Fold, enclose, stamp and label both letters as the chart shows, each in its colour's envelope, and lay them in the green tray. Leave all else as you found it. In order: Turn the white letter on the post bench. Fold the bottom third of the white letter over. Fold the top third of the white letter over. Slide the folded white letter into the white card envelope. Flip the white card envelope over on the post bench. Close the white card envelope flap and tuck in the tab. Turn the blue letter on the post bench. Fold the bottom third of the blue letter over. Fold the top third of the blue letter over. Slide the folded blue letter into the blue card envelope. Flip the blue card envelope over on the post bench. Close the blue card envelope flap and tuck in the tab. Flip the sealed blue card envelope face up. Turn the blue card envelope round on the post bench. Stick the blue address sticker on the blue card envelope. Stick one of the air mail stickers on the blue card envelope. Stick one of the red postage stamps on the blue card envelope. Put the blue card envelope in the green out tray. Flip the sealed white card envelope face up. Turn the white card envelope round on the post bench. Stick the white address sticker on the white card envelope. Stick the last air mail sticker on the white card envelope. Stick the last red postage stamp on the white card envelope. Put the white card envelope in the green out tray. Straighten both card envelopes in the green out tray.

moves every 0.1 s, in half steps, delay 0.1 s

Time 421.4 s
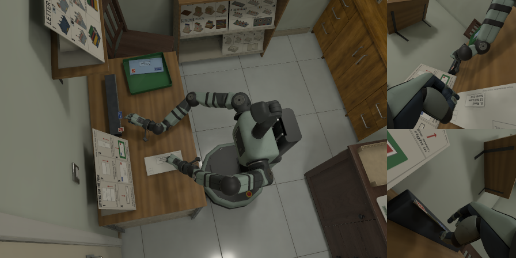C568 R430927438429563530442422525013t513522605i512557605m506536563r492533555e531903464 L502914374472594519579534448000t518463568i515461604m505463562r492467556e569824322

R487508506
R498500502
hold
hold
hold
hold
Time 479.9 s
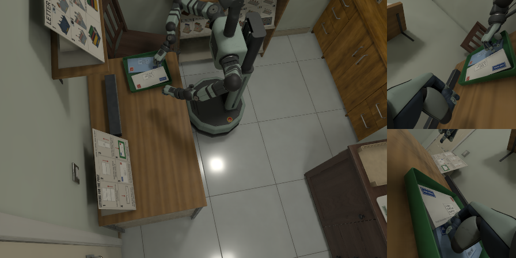C568 R472935541480594473442466426000t517537568i515541605m505537563r491534556e503895644 L490905477469594515585534460000t517463567i515461604m505463562r492467556e575821450

R508498487
R508498485
R508498485
R506500487
R506500489
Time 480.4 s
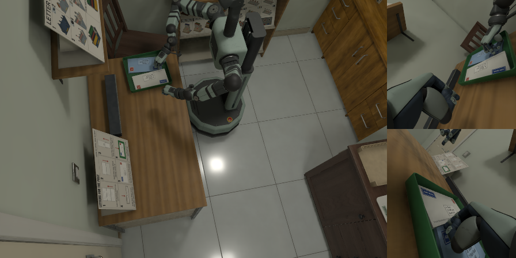C568 R473935537480594473442466426000t517537568i515540605m505537563r491534556e501896640 L490905477469594515585534460000t517463567i515461604m505463562r492467556e575821450

hold
R502496498
R499482504
R499466506
R498454510e494476501
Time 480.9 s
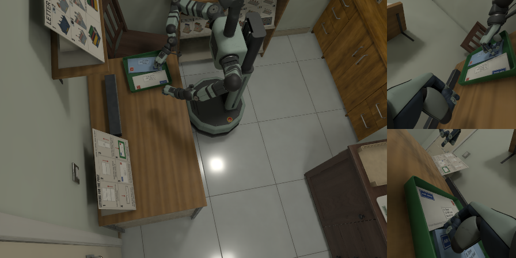C568 R473933537479594473442466426000t517537568i515541605m505537563r491534556e500895639 L490905477469594515585534460000t517463567i515461604m505463562r492467556e575821450

R500448514
R497450534
R491454555
R488460575
R486466585e547476570
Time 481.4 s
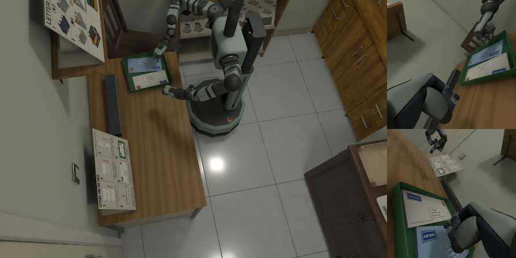C568 R471920546479594473442466426000t517537568i515541605m505537563r491534556e501886645 L490905477469594515585534460000t517463567i515461604m505463562r492467556e575821450

R486468587500502500500e552480565
R488468587
R486468587
R486468585
R487470581500502500500
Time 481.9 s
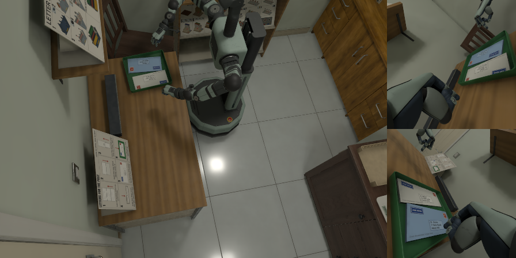C568 R467911572479594473441466427000t517537568i515541605m505537563r491534556e520878666 L490905477469594515585534459000t517463567i515461604m505463562r492467556e575822450

R488472573
R491480555
R496486536
R499492518
hold
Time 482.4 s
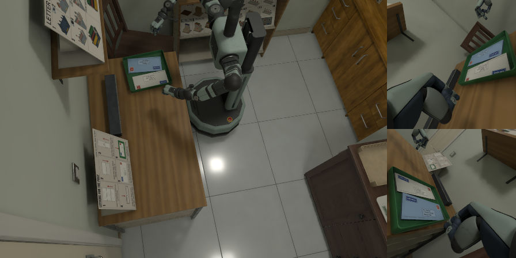C568 R465906585479594473440466427000t517537568i515541605m505537563r491534556e529874672 L490905477469594515585534459000t517463567i515461604m505463562r492467556e575822450

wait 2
Lt500500502i499496501m500500501
Lt500501514i499484504m500499510r500501504
Lt498516532i499469504m499490528r499498522
Lt496539535i501459501m498465540r498476543
Lt496543523i503463497m499454533r497452542
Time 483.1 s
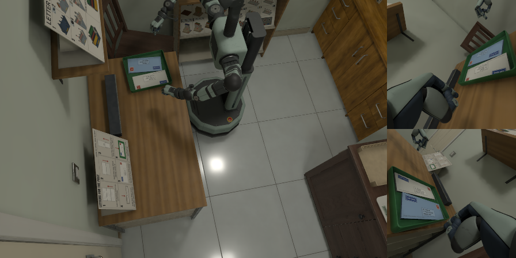C568 R465906585479594473440466427000t517537568i515541605m505537563r491534556e529874672 L490905477469594515585534459004t516468589i514441608m504461581r491468568e575822450

Lt497534507i504477496m500460516r499451526
Lt499518498i503489497m500478502r500466506
Lm500488500r500482499
Lt500504499r500490498
Lm500496500r500494499
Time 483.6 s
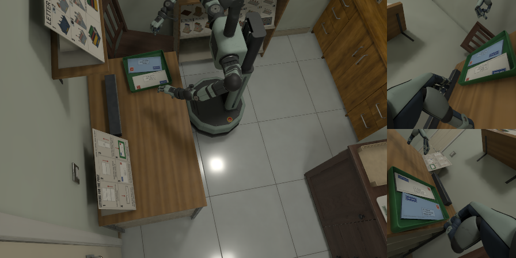C568 R465906585479594473440466427000t517537568i515541605m505537563r491534556e529874672 L490905477469594515585534459081t513510603i518412605m503413606r490414603e575822450

Rt500501503i499504501m500500501
Rt499497519i499518504m500502513r500498506
Rt497480534i501535503m499514531r499504527
Rt496459533i501542499m498540540r498524543
Rt496456519i504529497m499549530r496547540
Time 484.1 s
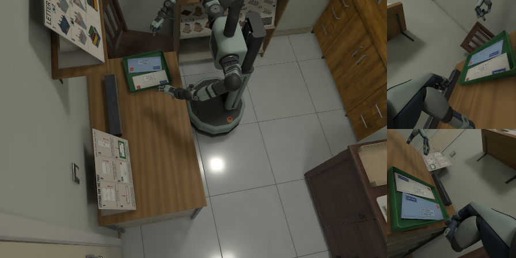C568 R465906585479594473440466427000t516534585i514557608m505538576r492532564e529874672 L490905477469594515585534459081t513511603i518413605m503411605r490410602e575822450

Rt498470504i503518496m500535513r497546522
Rt499485497m500519500r499536505
Rm500509499r502518498
Rr502510498
Rr502504499
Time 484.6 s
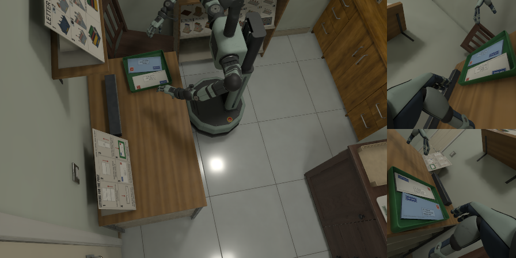C568 R465906585479594473440466427081t513491603i517586605m503586605r488586603e529874672 L490905477469594515585534460081t513511603i518412605m503411605r490410602e575822450

hold
hold
hold
hold
hold
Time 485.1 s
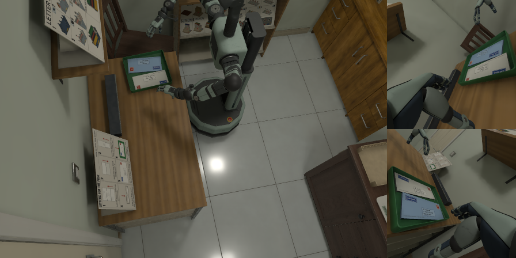C568 R465906585479594473440466427081t512489603i517587605m503590605r490590602e529874672 L490905477469594515585534459081t513511603i518412605m503411605r490410602e575822450

hold
hold
hold
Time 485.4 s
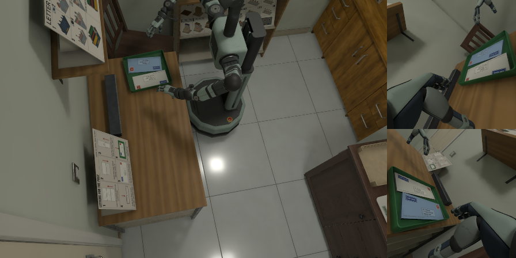C568 R465906585479594473440466427081t512489603i517587605m503590605r490590602e529874672 L490905477469594515585534459081t513511603i518412605m503411605r490410602e575822450

hold
hold
hold
hold
hold
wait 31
done
